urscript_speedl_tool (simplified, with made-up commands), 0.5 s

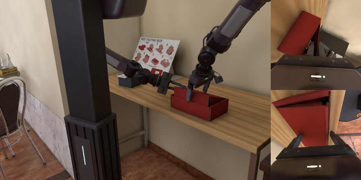R 265 390 1002, -8 93 36, -82 14 -55, 100. L 218 391 1086, 92 29 -26, 34 -92 21, 13. Base. Camera 481, -2 33 94, 100 6 0

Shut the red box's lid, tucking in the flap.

right: speedl(in_tool([0.000, 0.002, 0.001, 0.00, 0.00, 0.00]), a=5)
right: rq_move(23)
left: speedl(in_tool([-0.001, -0.002, -0.010, -0.01, 0.00, -0.01]), a=5)
left: rq_move(208)
set_base([0.000, 0.000, 0.000])
